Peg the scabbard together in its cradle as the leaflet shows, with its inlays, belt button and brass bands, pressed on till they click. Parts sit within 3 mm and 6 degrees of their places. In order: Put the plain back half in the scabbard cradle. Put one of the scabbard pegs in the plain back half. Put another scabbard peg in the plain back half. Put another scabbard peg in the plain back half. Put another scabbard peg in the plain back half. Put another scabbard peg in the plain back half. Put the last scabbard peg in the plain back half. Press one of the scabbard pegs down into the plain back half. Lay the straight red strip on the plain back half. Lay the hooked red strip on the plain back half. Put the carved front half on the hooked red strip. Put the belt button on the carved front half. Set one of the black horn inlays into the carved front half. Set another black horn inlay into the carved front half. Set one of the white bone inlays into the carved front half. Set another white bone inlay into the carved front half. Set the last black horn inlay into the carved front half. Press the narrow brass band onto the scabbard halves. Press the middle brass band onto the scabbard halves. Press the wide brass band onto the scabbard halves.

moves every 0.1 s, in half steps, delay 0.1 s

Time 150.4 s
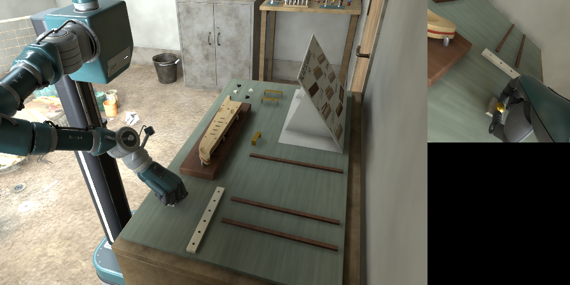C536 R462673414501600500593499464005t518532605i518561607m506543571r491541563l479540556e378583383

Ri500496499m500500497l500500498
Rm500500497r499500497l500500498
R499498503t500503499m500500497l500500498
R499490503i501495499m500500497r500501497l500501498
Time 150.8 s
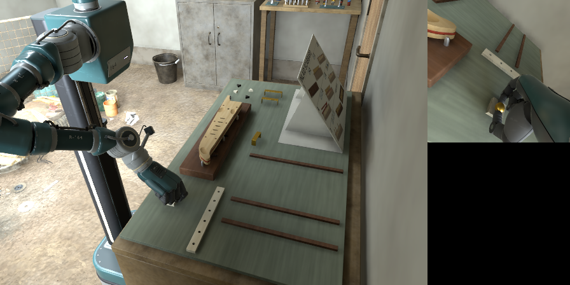C536 R462672414501600500593499464004t518533605i518561607m506543567r490541560l479540554e378583383

R500480504
R503468507i501495498m500501498r500501498l500501498
R510460515
R531452535
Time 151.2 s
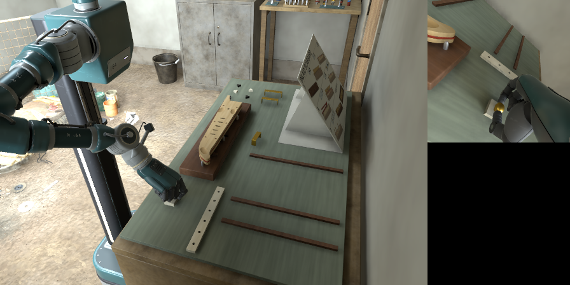C536 R463667415501600500593500464005t518533606i518561608m506544564r490542557l478541551e377583383

R550448558m500501499r500501499
R563448575
R565456582498500501500
R561462588
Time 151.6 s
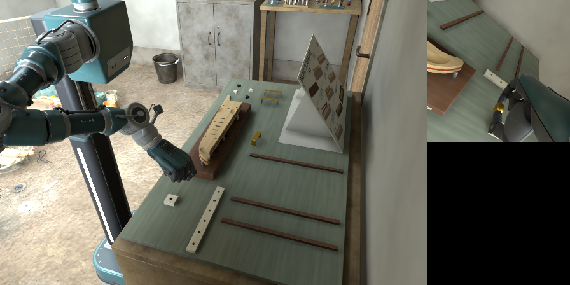C536 R475657428501600500593500464005t518533606i518561608m506545563r490542556l478541551e396582381

R558466591
R555470595
R554474597500498500500
R552476598e623494547
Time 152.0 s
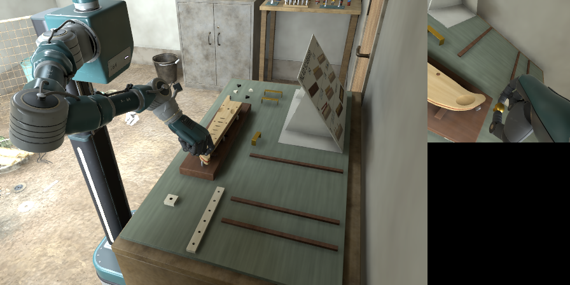C536 R485651445500600500593500464005t518533606i518561608m506545563r490542556l478541551e423582387

R551478600e621494559
R547480602e613496566
R542482604e606498575
R540484605
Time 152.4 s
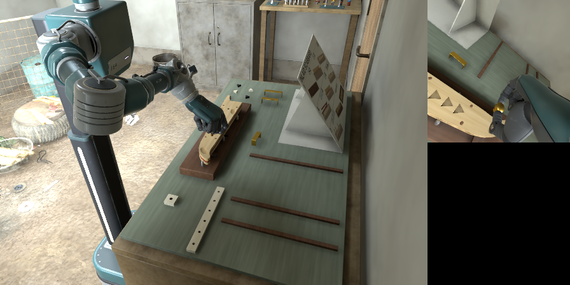C536 R497647468500600500594500465005t518533606i518561608m506545563r490542556l478541551e447581400

R537488608
R533490609
R529496611e573508596
R527502612e566504599
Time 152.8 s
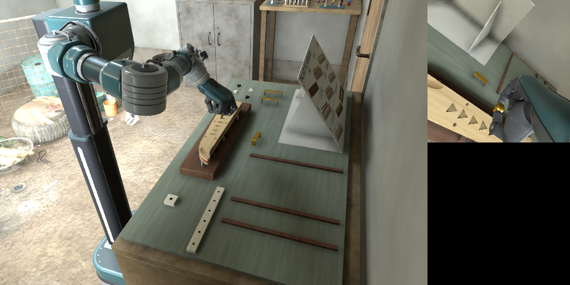C536 R504645490500600500594500465005t518533606i518561608m506545563r490542556l478541551e464583419

R523510611
R517526607
R514536598
R507548568
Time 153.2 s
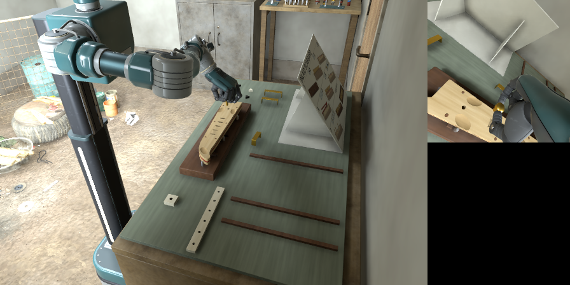C536 R508648510500600500594500465005t518533606i518561608m506545563r490542556l478541551e474588440

R502548538
R499530513e503512518
R497510503e501500508
hold
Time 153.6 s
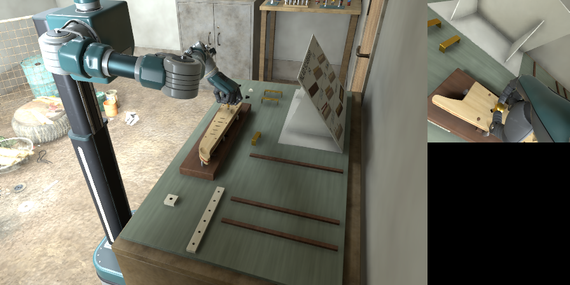C536 R509656517500600500594500465005t518533606i518561608m506545563r490542556l478541551e475591446

hold
hold
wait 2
R499498498
hold
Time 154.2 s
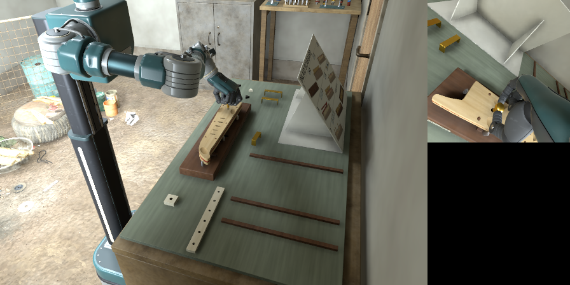C536 R508656517500600500594500465005t518533606i518561608m506545563r490542556l478541551e475591445

R498500501498500501500
hold
hold
R500502504e499512503
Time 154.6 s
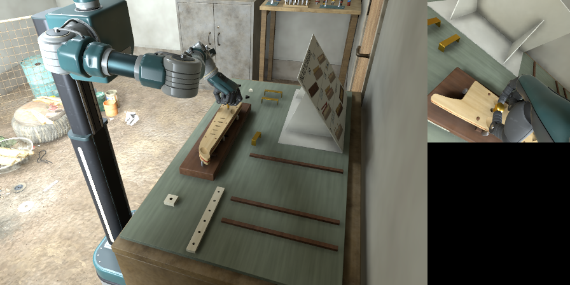C536 R508656517500600499594500465005t518533606i518561608m506545563r490542556l478541551e475591445

R498506507e497520499
R498508505e496526500
R499508503e494526496
R500510500e496520500
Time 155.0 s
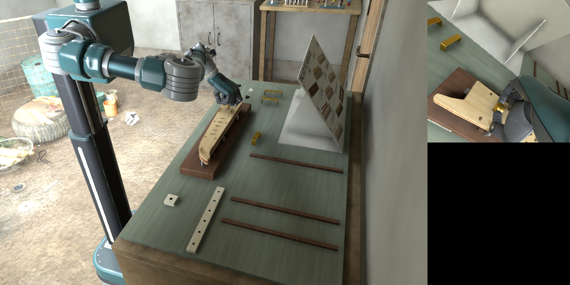C536 R508658517500600499594500465005t518533606i518561608m506545563r490542556l478541551e474596446

R498512501e497510499
hold
R499504503
R499500503
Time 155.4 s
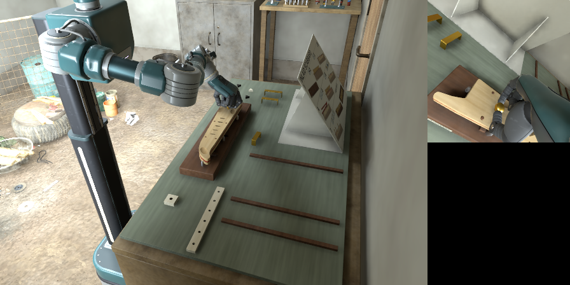C536 R509659517500600499594500465005t518533606i518561608m506545563r490542556l478541551e474597446

hold
Rt500501500i500497498
Ri500499500
Rt500499500i500501500
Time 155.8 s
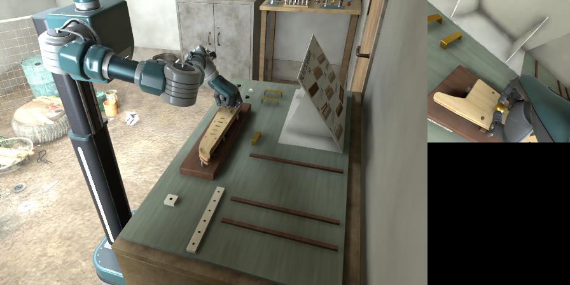C536 R509659517500600499594500465005t518533606i518561608m506545563r490542556l478541551e474597446

Rt500499500i500501500
Rt500498500i500502500
Rt500497500i500502500
Rt500495501i500504500
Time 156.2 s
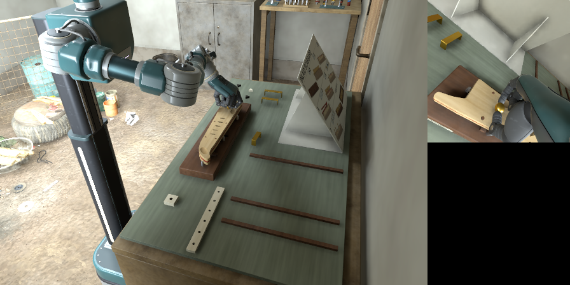C536 R509659517500600499594500465008t518531606i518563608m506545563r490542556l478541551e474597446

Rt500497500m500499503r500499502l500499501
Rm500499506r500499504l500499503
Rl501497504
Rm500500506r500499506l501499505
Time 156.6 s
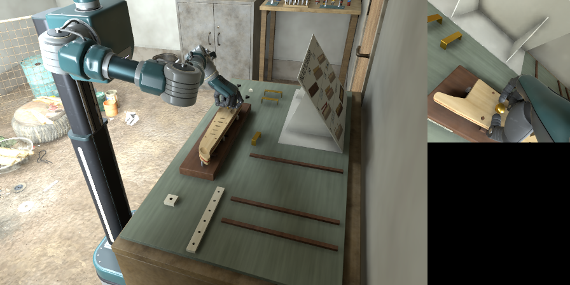C536 R509659517500600499594500465013t518527606i518567608m506544568r490541560l478540554e474597446

R498490501m500500505
R498478501m500499504r500499505l500500502
R498470501r500500502l500500502
R498466501m500500501r500500502
